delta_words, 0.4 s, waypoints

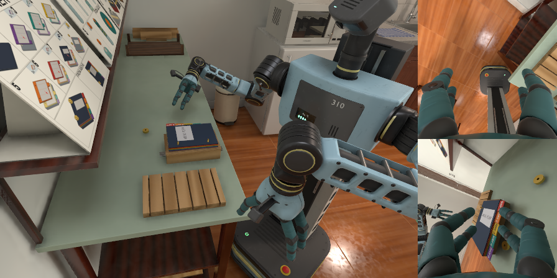R -84 516 885, -25 29 -92, -40 84 37, 40, tips 19 -28 131, 19 28 131, -19 27 131, -19 -28 131. L 156 467 299, 0 100 0, -67 0 74, 112, tips 19 66 131, 19 -66 131, -19 -66 131, -19 66 131. Base. Camera 1449, 4 62 78, 100 -6 0

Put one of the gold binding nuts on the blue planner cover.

R left 88 down 33 near 15 tipaway 22 ccw 3 tipleft 29 open 1t500500500i500500500m500500500r500499500 L right 0 tipaway 0 B500500500
